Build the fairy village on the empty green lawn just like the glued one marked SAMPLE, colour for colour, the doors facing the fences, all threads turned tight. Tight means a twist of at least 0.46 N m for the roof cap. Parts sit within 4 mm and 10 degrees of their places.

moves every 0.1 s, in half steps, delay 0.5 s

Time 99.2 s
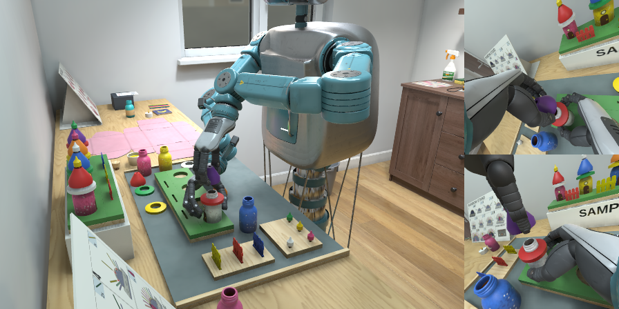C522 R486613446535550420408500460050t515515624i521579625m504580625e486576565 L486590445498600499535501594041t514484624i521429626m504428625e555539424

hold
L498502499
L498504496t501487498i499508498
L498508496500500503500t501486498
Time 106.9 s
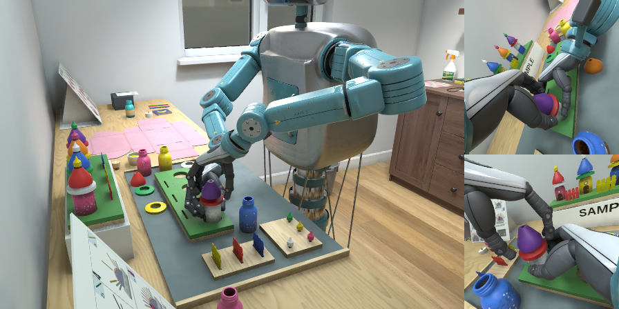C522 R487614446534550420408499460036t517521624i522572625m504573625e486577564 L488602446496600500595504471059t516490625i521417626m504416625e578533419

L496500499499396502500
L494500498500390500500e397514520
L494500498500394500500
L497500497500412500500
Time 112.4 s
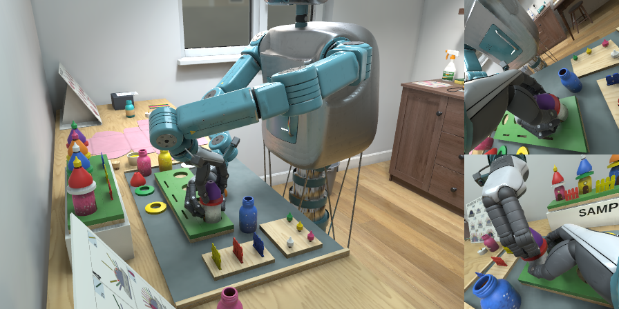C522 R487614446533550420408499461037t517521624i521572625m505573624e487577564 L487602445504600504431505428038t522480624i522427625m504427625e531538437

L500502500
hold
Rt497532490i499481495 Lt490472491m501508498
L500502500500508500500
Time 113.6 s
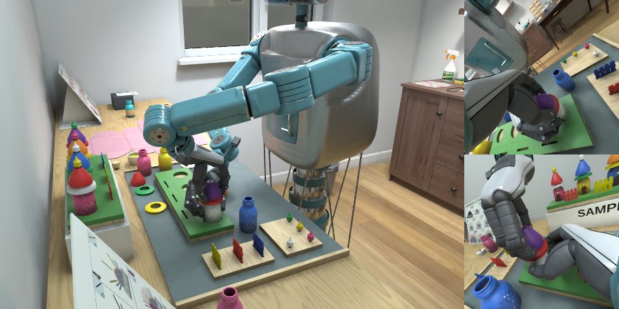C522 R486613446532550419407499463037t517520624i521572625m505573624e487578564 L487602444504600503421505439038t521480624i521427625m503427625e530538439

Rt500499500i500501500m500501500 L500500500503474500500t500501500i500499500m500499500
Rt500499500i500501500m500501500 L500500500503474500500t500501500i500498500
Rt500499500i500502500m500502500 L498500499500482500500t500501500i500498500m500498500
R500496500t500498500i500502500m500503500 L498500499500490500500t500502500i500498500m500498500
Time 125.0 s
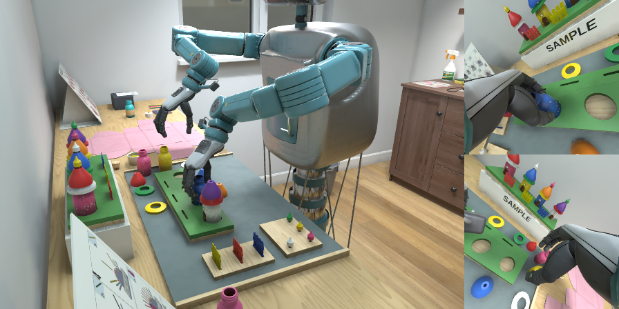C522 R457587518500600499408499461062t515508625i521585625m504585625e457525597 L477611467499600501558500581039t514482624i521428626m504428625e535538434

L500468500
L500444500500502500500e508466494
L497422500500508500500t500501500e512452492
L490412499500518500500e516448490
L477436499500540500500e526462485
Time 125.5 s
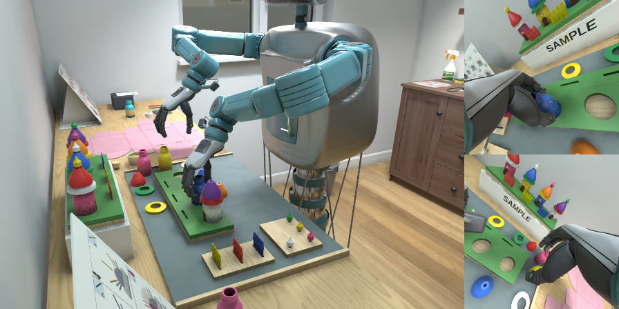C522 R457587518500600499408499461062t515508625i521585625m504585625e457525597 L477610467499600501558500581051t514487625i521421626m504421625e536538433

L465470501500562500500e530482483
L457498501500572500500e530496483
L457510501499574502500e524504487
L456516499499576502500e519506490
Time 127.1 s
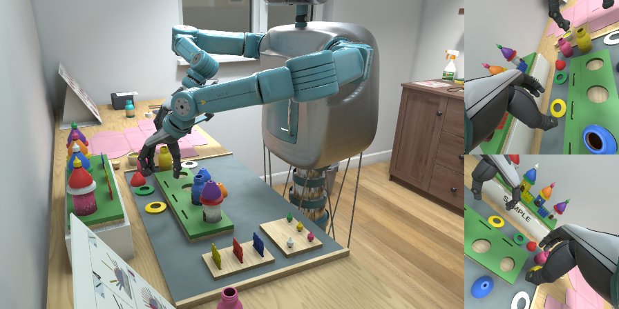C522 R457586518500600499408499461062t515508625i521585625m504585625e458524597 L452599467501600500585500448062t515492625i521415626m504415625e536536433

L500518500
L498504499
L500500500500500500500
L500500500
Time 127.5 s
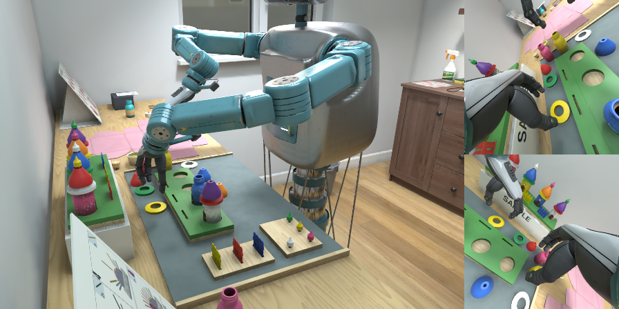C522 R457587518500600499408499461062t515508625i521585625m504585625e458524597 L447609468500600500563500422062t515492625i521415626m504415625e528547441

hold
Lt500502500i499497500m500504499
Lt500508501i497490501m500519490
Lt500515500i496484499m501537470
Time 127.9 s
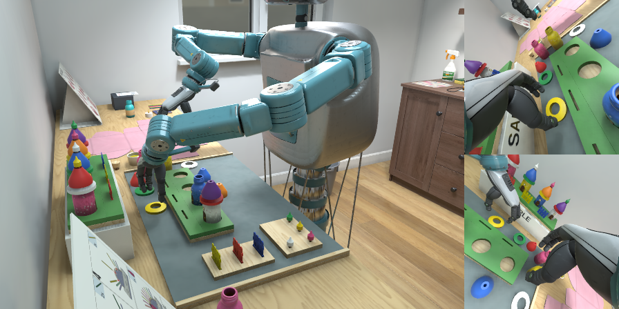C522 R457587518500600499408499461062t515508625i521585625m504585625e458524597 L447613468500600500562500421062t515492625i521415626m504415625e528549442

Lt500517498i495485497m502534456
Lt500512498m502519462
Li498495499m501505480
Lm501501493
Lm500500498
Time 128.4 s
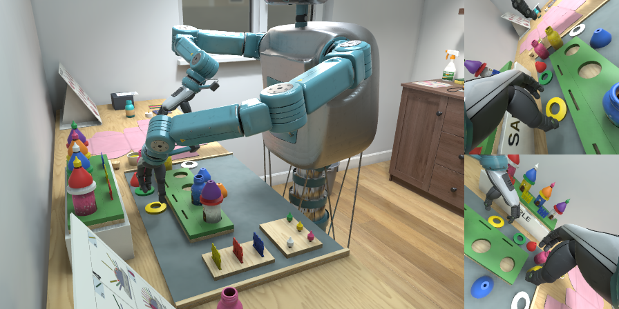C522 R457587518500600499408499461062t515508625i521585625m504585625e458524597 L447613468500600500562500421064t515500625i519404626m505438613e528549442

hold
hold
hold
hold
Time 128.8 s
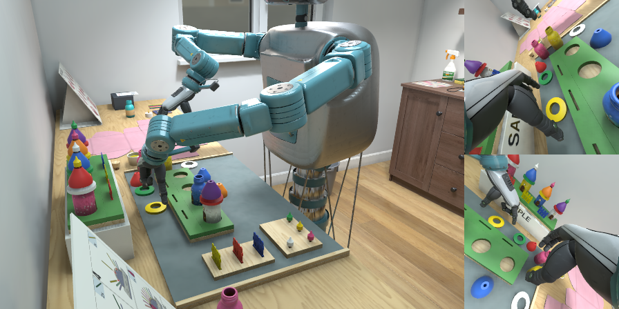C522 R457587518500600499408499461062t515508625i521585625m504585625e458524597 L447613468500600500562500421072t515512623i515394623m506457575e528549442

L500504500t500491502i500510502
L500508500t500486502i500515502
L500514500t500485499i500516497
L500516500t500489496i500510494
L500518500
L500520500t500497495
L500522500t500497502i500503500m500500499
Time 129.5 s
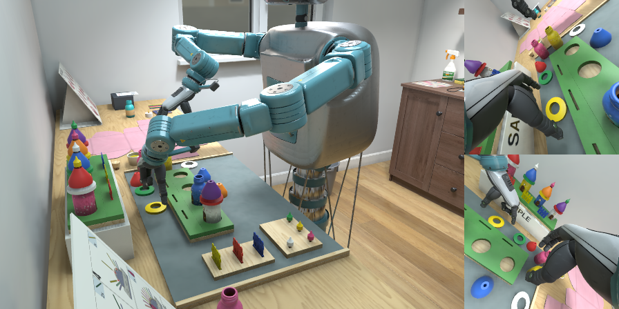C522 R457587518500600499408499461062t515508625i521585625m504585625e458524597 L447614468500600500562500421059t515504625i515404626m506456575e528549442

L500522500t500501501i499500500m500500499
L500520500t498500499i500499500m500501500
L500520500t497500497m500500501
L500520500t500500497
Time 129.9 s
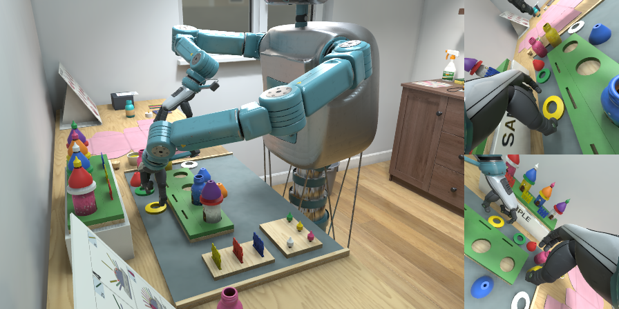C522 R457587518500600499408499461062t515508625i521585625m504585625e458524597 L447617468500600500562500421043t515493620i515414620m506456575e528551444

L500518500
L500512500
hold
hold
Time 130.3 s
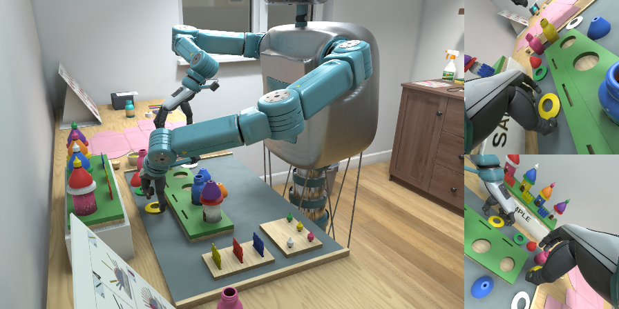C522 R457587518500600499408499461062t515508625i521585625m504585625e458524597 L447622468500600500562500421042t514492620i515414620m506457574e527554445

L501512498t500498497i499503496
L501520498t501495492i500505492
L501520498501500498500
Lt501494493i501504493
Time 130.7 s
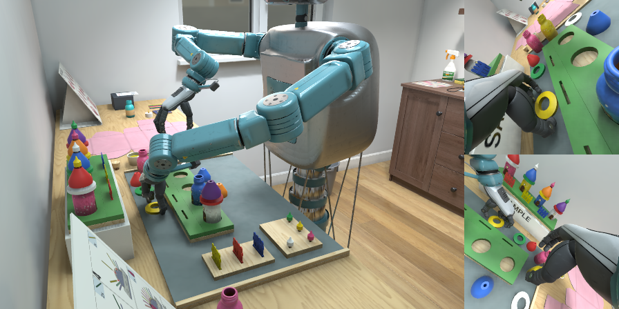C522 R457587518500600499408499461062t515508625i521585625m504585625e458524597 L447624468500600500562500421042t515492618i515414620m506456575e527555446

Lt500497500i500502500m500500499
Lt500496501i500504501m500500497
Lt499493502i500507501
L500502500t500493500m500500497
L500500500t500492499i501507498m500500497
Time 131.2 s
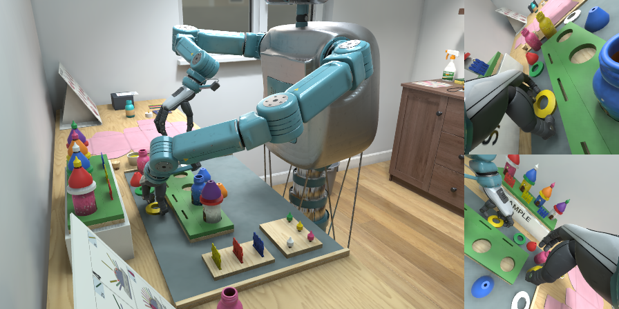C522 R457587518500600499408499461062t515508625i521585625m504585625e458524597 L447626467500600500562500421036t516488611i516419612m506456575e526557447

L500496500m500500497e502490494
L500488500m500500497
L500478500
L502464501t500496499i500503499m500500497
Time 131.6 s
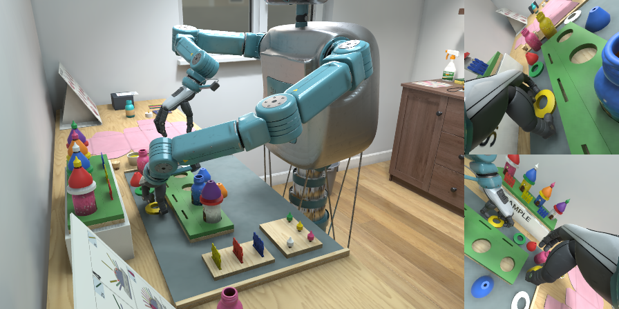C522 R457586518500600499408499461062t515508625i521585625m504585625e458524597 L447626467500600500562500421033t515487611i515421612m506456572e526556447

L504446501
L520430498t501495499i501504499m500500497
L535424499i501505499
L557430498m500499498e556450443
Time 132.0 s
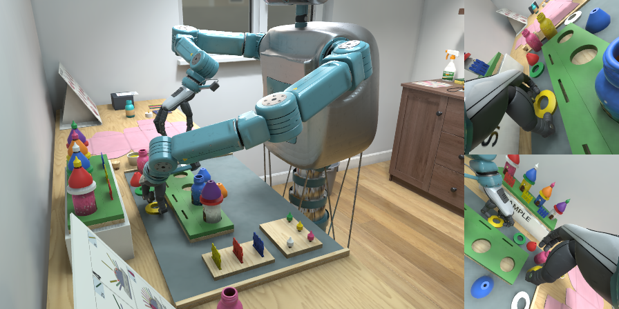C522 R457587518500600499408499461062t515508625i521585625m504585625e458525597 L447624467500600500562500421031t515485611i516422611m506456568e527554446

L574440500m500499498e564452444
L582448499
L584452497
L581456498
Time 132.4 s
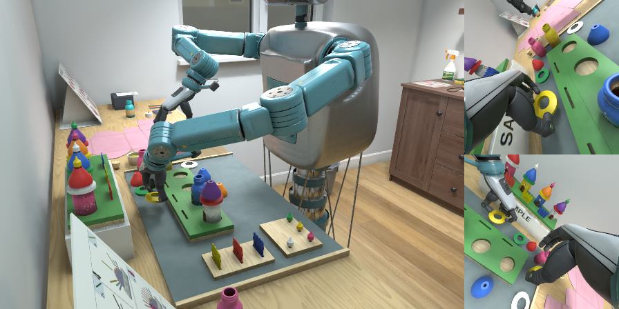C522 R457587518500600499408499461062t515508625i521585625m504585625e458524597 L449613467500600500562500421031t515485610i516422611m506456565e532547438

L572466498
L550492500
L526516501
L508520499
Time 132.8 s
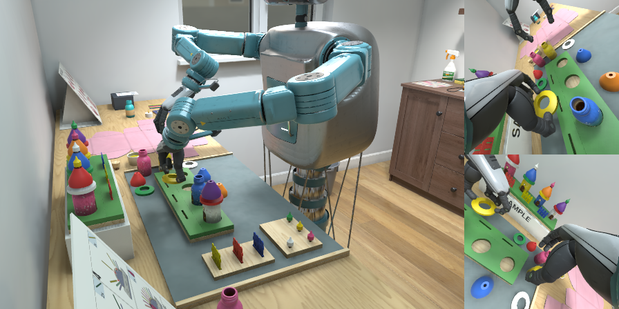C522 R457587518500600499408499461062t515508625i521585625m504585625e458524597 L464600467499600500562500422031t516485610i516422611m506455563e547539427

hold
hold
hold
hold
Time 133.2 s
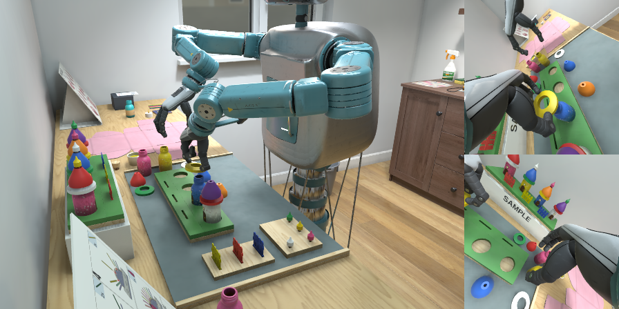C522 R457586518500600499408499461062t515508625i521585625m504585625e458524597 L477596467500600500562500421031t516485610i516422611m506455563e556537423

L498500499503500497500
L497504497508500491500
L497508497513500488500
L497510497513500488500
L497510497509500489500
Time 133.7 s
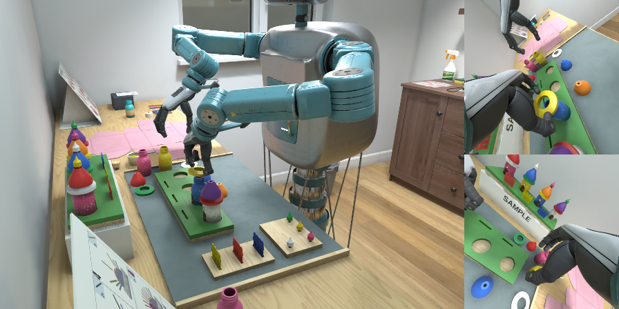C522 R457587518500600499408499461062t515508625i521585625m504585625e458524597 L478598467500600500562500421031t516485610i516422611m506455563e556538423

L498510499
L500508500e497496500
L500506500
L499504502
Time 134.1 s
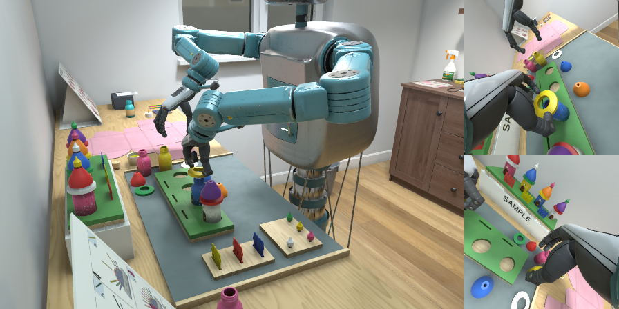C522 R457587518500600499408499461062t515508625i521585625m504585625e458524597 L477599467506600507562501421031t516485610i516422611m506455563e554539424

L499504502
L500506500
L500508500
L500510500
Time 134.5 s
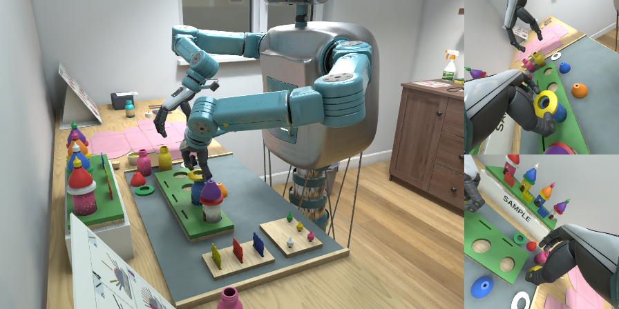C522 R457587518500600499408499461062t515508625i521585625m504585625e457525597 L477600467510599509562501421031t516485610i516422611m506455563e552540425

L500510500
L500510500
L500510500
L500510500
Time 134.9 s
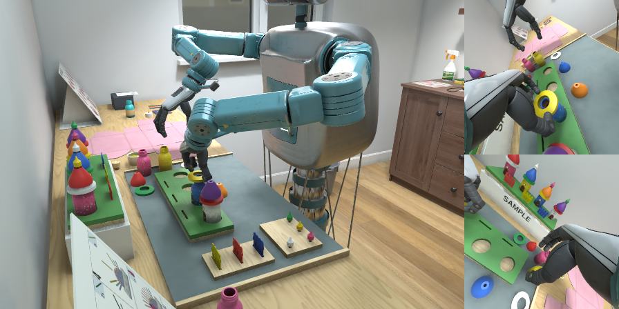C522 R457587518500600499408499461062t515508625i521585625m504585625e457525597 L477601467510599509562501421031t516485610i516422611m506455563e552540425

L500508500
L500508500
L500510500
L500508500
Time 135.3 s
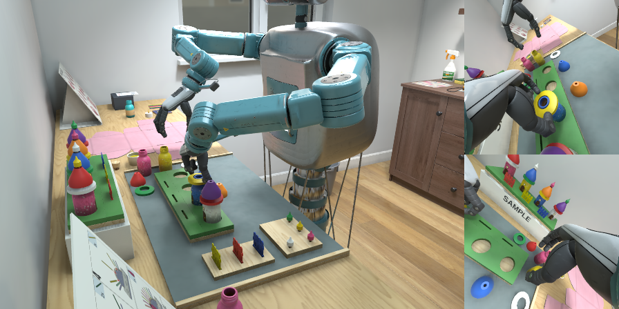C522 R457587518500600499408499461062t515508625i521585625m504585625e457525597 L477603467510599509562501421031t516485610i516422611m506455563e552541425

hold
hold
Lt500497499i500503499
L500500500t499500500i500501500
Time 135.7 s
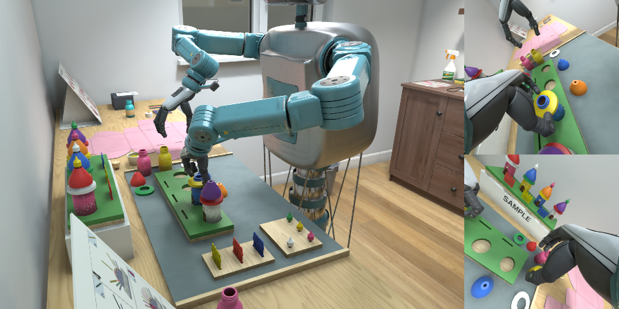C522 R457587518500600499408499461062t515508625i521585625m504585625e457525597 L477605467510599509562501421031t516485610i516422611m506455563e552542425

Lt500501502i500499502
Lt500502503i500498503
Lt499503505i500497505
L500500500t499502504i500497505
L500496500t499504507i500495508m500501504
L500490500t499504506i500495505m500502507
L500472500t501503503m500502507
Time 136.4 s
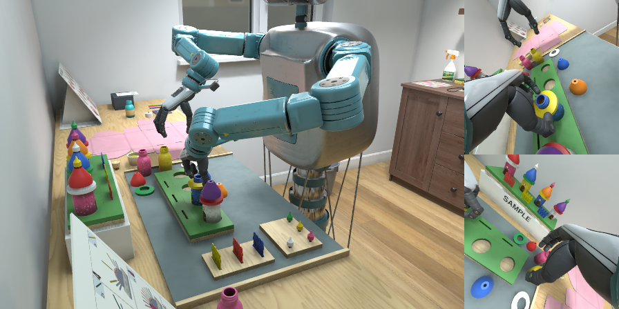C522 R457587518500600499408499461062t515508625i521585625m504585625e457525597 L477606467510599509562501421032t516486611i516421612m506455563e552542425

L503456503t501501500m500500506
L514462520497500503500t501502500m500499505
L526484540495500506500
L536516557494500508500i500499500e519490493
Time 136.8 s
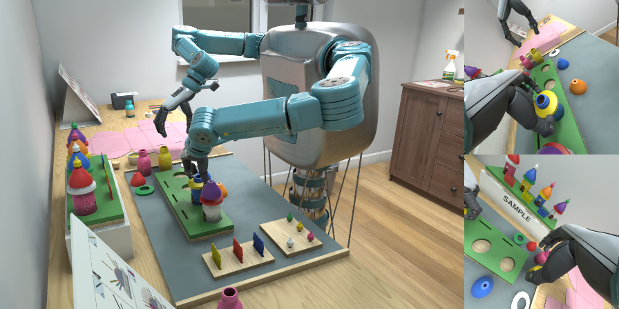C522 R457587518500600499408499461062t515508625i521585625m504585625e457525597 L477605467510599509562501421040t515490618i515415620m506456565e552542425

L541538563492500509500e514498496
L542546562492500509500e507504498
L537544555494500508500
L528534545495500506500
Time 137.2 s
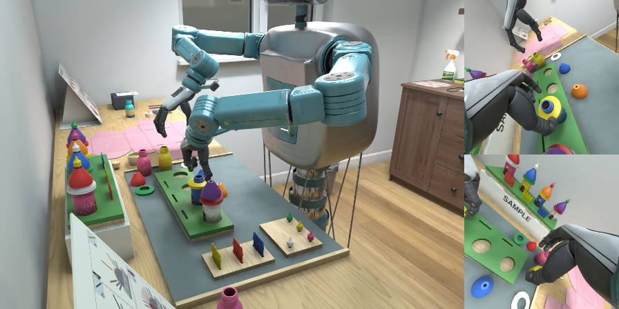C522 R457587518500600499408499461062t515508625i521585625m504585625e457525597 L479599470509599508562501421043t515493620i515413621m506457573e555539424

L521522534
L513512519500500503500
hold
hold
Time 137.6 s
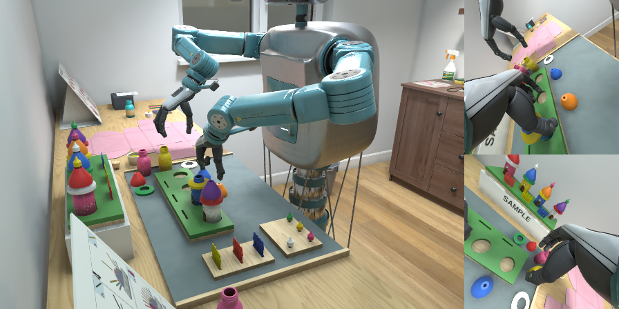C522 R457587518500600499408499461062t515508625i521585625m504585625e457525597 L487606482502600502562500422044t516494621i515413621m506456574e556539423

hold
hold
hold
Li500499500m500500501
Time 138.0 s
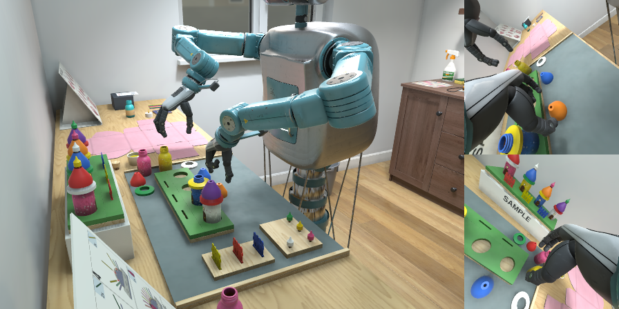C522 R457587518500600499408499461062t515508625i521585625m504585625e457525597 L490610488500600500562501422044t516494621i515413621m506456574e556540423

Lt500504502i501495503m499499512
Lt500510503i503489504m498488533
Lt501514503i505486503m498459547
Lt500513501i505489500m499446537
Lt501508500i503494499m500456516
Lt499504499m500476501
